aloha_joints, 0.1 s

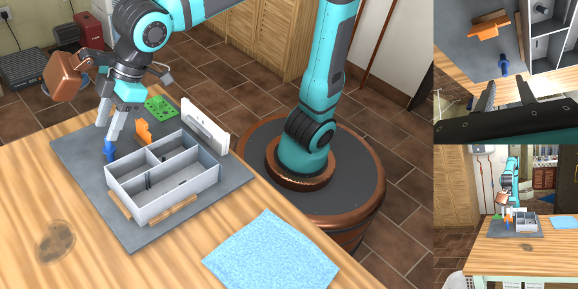R joints -4 1 98 0 55 0, 762 53 105, 43 3 -90, -7 100 0, 40. Camera 920 652 659, -42 -58 -70, -84 53 6
[-0.075, 0.017, 1.716, 0.000, 0.960, 0.002, 0.36]

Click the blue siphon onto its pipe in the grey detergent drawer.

[-0.076, 0.020, 1.728, 0.000, 0.946, 0.002, 0.36]
